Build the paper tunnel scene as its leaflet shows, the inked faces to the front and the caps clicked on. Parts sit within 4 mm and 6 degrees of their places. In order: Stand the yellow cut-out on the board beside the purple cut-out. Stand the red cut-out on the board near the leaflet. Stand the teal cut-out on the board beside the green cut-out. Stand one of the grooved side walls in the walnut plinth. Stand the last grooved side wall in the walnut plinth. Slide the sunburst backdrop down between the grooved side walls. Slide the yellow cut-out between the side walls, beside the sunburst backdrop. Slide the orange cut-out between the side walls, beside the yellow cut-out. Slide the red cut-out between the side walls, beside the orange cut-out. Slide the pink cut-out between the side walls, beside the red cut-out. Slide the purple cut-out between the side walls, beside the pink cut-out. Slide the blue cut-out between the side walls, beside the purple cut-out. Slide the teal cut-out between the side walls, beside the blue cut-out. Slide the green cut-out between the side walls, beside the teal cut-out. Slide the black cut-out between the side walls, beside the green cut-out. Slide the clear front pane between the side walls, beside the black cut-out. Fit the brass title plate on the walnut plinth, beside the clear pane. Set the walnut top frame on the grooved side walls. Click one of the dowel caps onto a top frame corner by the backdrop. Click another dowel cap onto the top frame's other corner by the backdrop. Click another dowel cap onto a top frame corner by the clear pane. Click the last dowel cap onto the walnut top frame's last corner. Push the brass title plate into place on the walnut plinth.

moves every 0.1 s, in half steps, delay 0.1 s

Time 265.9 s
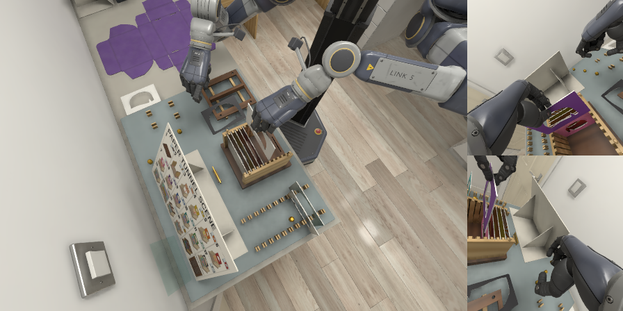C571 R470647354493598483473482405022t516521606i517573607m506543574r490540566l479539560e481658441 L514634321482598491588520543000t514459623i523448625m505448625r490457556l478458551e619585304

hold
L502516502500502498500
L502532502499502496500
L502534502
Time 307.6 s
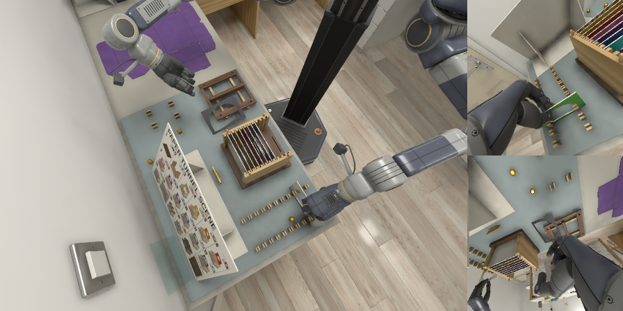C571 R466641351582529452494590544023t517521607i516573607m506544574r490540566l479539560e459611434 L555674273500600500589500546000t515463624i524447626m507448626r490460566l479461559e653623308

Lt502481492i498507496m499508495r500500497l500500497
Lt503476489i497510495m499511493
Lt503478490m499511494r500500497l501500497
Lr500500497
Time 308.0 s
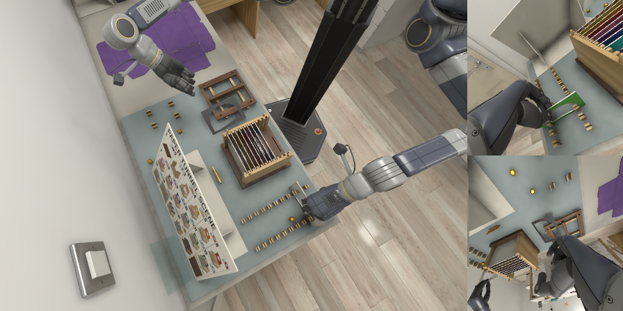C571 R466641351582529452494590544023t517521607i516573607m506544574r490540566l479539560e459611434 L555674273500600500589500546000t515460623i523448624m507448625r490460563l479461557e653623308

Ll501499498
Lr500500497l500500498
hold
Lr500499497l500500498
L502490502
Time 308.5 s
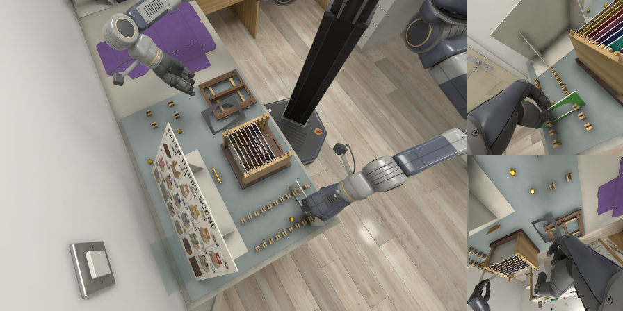C571 R466641351582529452494590544023t517521607i516573607m506544574r490540566l479539560e459611434 L555674273500600500589500546000t515460623i523448624m507448625r490460559l479460554e653623308

L500470502e497480494
L500446502m498512494r499499499l500499499e497468492
L499426506e499458492
L493410518e494450491
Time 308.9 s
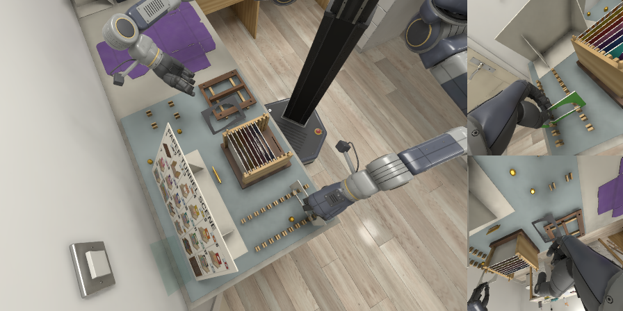C571 R466641351582529452494590544023t517521607i516573607m506544574r490540566l479539560e459611434 L555668273500600500589500546000t516460623i523448624m508448625r490459557l479460552e653619307

L482400536t502478491r500499499l500499499e488448490
L472394550e478444488
L469394556498502502500e472438491
L467396563e470436493
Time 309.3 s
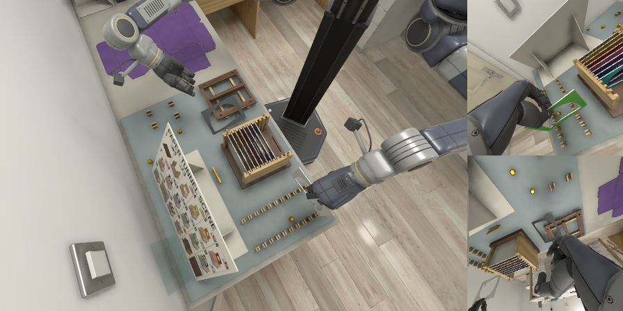C571 R466641351582529452494590544023t517521607i516573607m506544574r490540566l479539560e459611434 L551647280500600500589500546000t516460623i523448624m509449625r490458556l478458551e651607305

L464402569e460442493
L457414579500500502500e452444494
L451430588500502502500e447446497
L446456595498502502500e441454498
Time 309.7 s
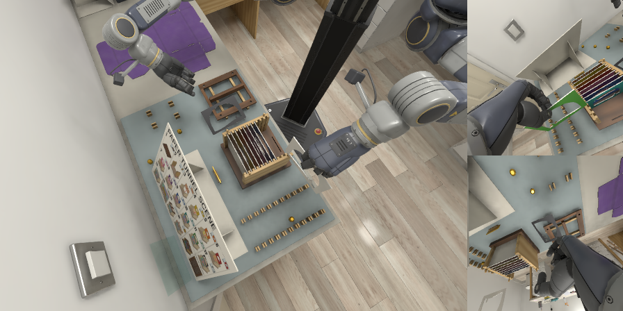C571 R466641351582529452494590544023t517521607i516573607m506544574r490540566l479539560e459611434 L542626295498600499589502545000t516460624i523448624m509449625r490458556l478458551e644594304

L443490602499502504500e433472498
L445522599t501478490i498509497m496512493r500499500e435484497
L453546588500502502500
L465556565500502502500
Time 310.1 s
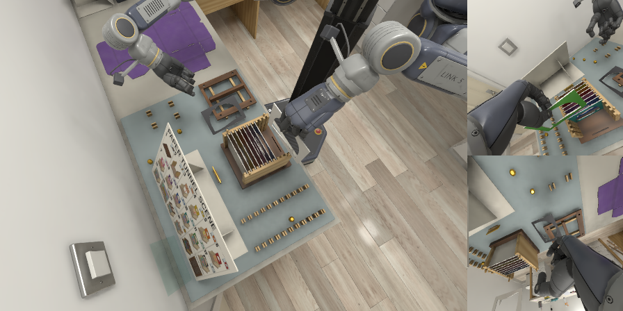C571 R466641351582529452494590544023t517521607i516573607m506544574r490540566l479539560e459611434 L530623316496600498590504544000t516460624i523448625m509449625r490457556l478458551e630586304

L481554540
L495538519500500502500
L501518506
hold
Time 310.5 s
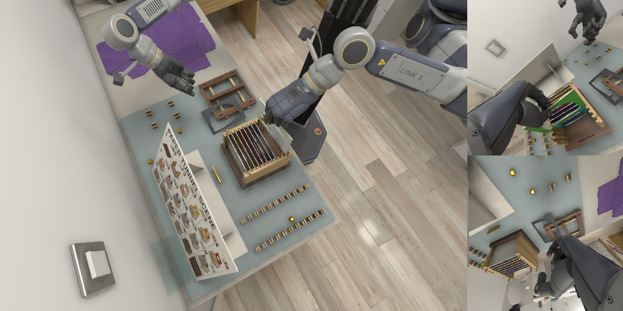C571 R466641351582529452494590544023t517521607i516573607m506544574r490540566l479539560e459611434 L524633326495600498590505544000t516460624i523447625m508449625r490457556l478458551e622589303

hold
hold
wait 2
L506498499
hold
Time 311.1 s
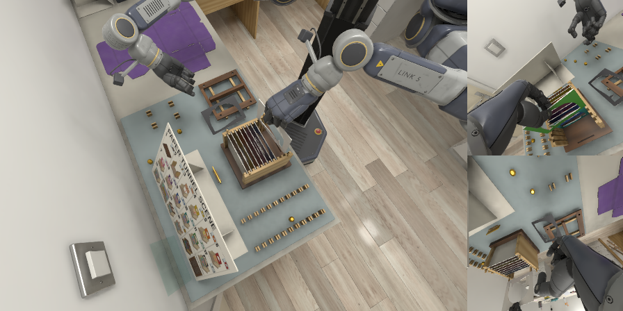C571 R466641351582529452494590544023t517521607i516573607m506544574r490540566l479539560e459611434 L524634326495600498590505543000t516460624i523447625m508449625r490457556l478458551e622590303

hold
hold
L504500499498510502500
L504504499499518506500i499509496m496513492e522514496
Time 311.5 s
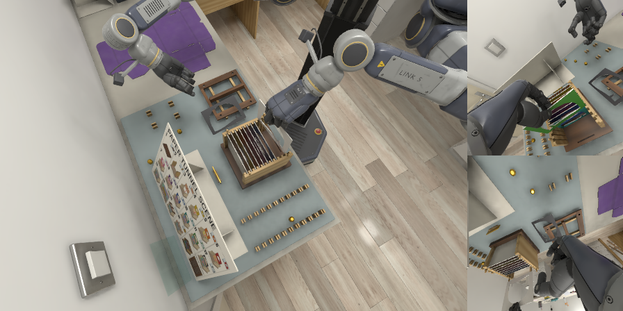C571 R466641351582529452494590544023t517521607i516573607m506544574r490540566l479539560e459611434 L524634325495600498590505543000t516460624i523447625m508449625r490457556l478458551e622590303

L504512501501514506500
L504520501500508502500
L504516501
Li498507497
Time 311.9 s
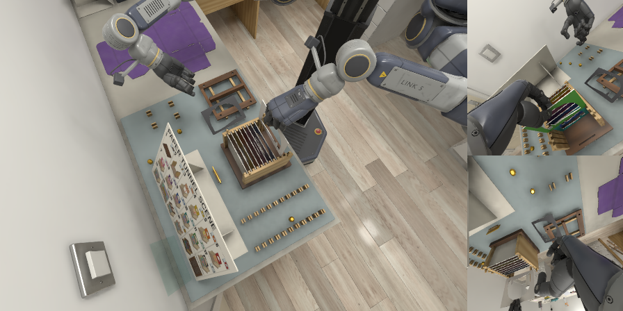C571 R466641351582529452494590544023t517521607i516573607m506544574r490540566l479539560e459611434 L525637325492600498594508534000t516460624i524448625m509449625r490457556l478458551e625593302

hold
hold
hold
hold
L502508500
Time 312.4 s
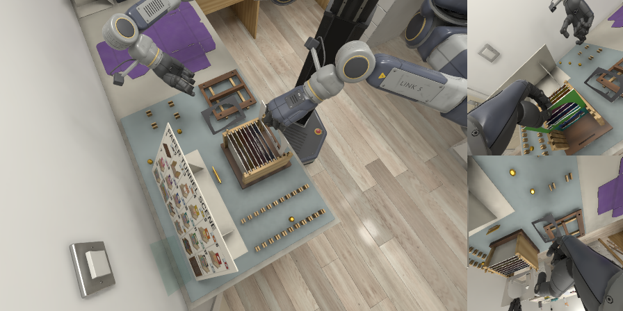C571 R466641351582529452494590544023t517521607i516573607m506544574r490540566l479539560e459611434 L525637325492600498594508534000t516460624i524447625m509449625r490457556l478458551e625593302

L502516502498500500500
L502518502
L502518502
L502520502
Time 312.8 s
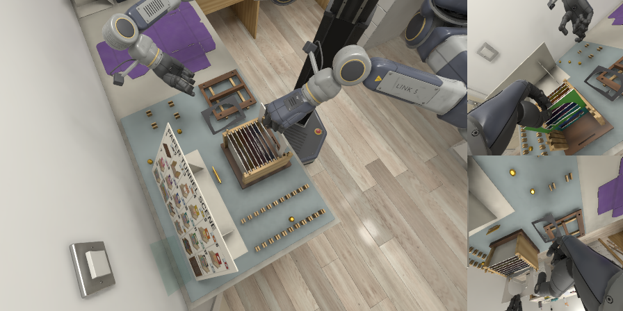C571 R466641351582529452494590544023t517521607i516573607m506544574r490540566l479539560e459611434 L525641325492600498594508534000t516460624i524447625m509449625r490457556l478458551e625595302

L504518501
L504512501
hold
hold
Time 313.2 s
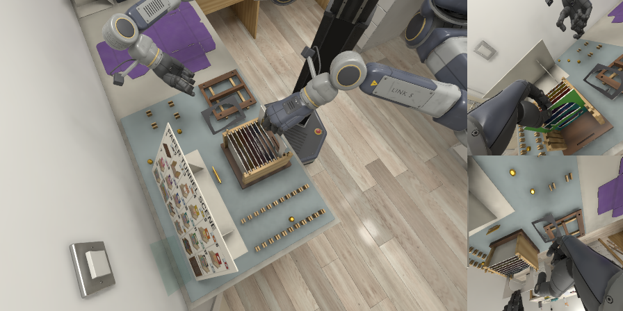C571 R466641351582529452494590544023t517521607i516573607m506544574r490540566l479539560e459611434 L525644325492600498594508534000t516460624i524447625m509449625r490457556l478458551e625597302

hold
L502518500
L502540500e500518498
L502552502e498520498
L504552501
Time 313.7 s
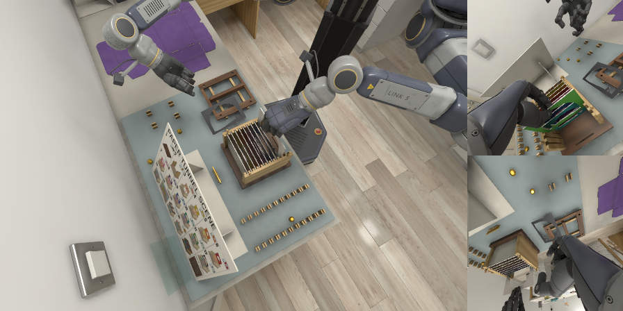C571 R466641351582529452494590544023t517521607i516573607m506544574r490540566l479539560e459611434 L524649325492600498594508534000t516460624i524447625m509449625r490457556l478458551e625599301

L504550501
L502546502
L502536502
L502526502
